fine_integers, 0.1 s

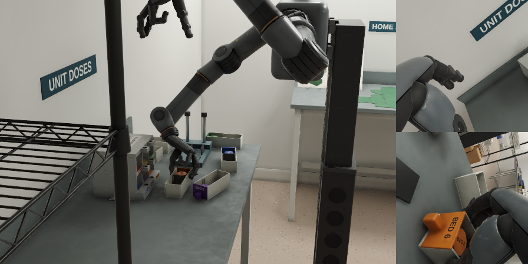R 427 121 40, 3 51 -86, -100 4 -1, 52, tips 16 12 124, 27 81 125, 6 81 124, -13 41 63. L 375 487 589, 0 0 -100, -100 0 0, 96, tips 17 13 122, 29 -106 123, 6 -107 125, -13 -40 67. Base. Camera 8 1807 771, 20 -93 -31, -98 -21 0
42716,12109,3997,-18780,19452,5066,5235,1645,1194,12372,2663,8068,12468,560,8090,12448,-1322,4056,6265,37519,48738,58863,22209,-22216,5,9600,1682,1295,12185,2906,-10601,12348,560,-10693,12458,-1310,-4014,6667,0,0,0

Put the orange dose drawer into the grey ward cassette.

42733,12133,4764,-18779,19447,5062,3776,1802,3593,11980,2566,6817,12311,560,6765,12165,-1321,4055,5997,37508,48734,58869,22210,-22225,4,9600,1685,1268,12194,2906,-10601,12348,560,-10693,12458,-1290,-4017,6656,-1,-1,0
